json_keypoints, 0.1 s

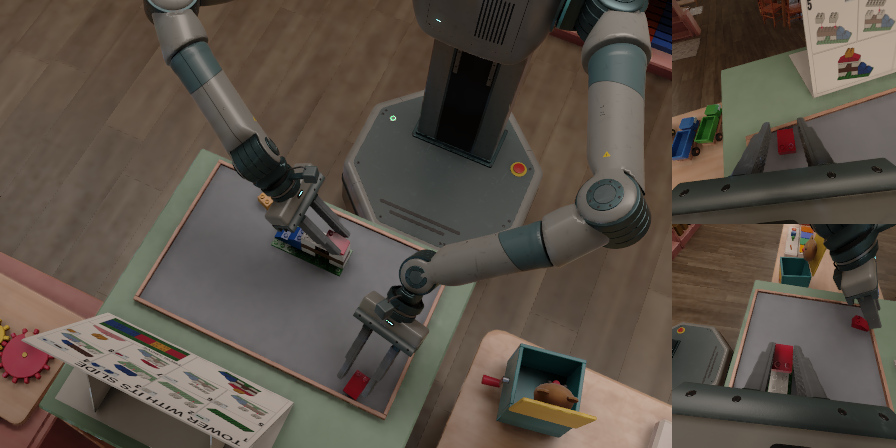R 608 -67 888, 1 65 -76, 100 -1 0, 30. L 833 80 840, 72 -15 -68, -20 -98 0, 46. Base. Camera 1205 196 2365, -39 -17 -91, -43 90 1
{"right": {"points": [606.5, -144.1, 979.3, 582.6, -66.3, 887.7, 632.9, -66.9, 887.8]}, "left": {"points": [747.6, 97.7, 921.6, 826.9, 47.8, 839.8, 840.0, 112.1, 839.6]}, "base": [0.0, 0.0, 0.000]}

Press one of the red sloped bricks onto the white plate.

{"right": {"points": [605.5, -144.0, 977.3, 586.4, -66.2, 885.7, 627.0, -66.7, 885.8]}, "left": {"points": [747.6, 97.7, 921.5, 827.0, 47.7, 839.8, 840.1, 111.9, 839.5]}}
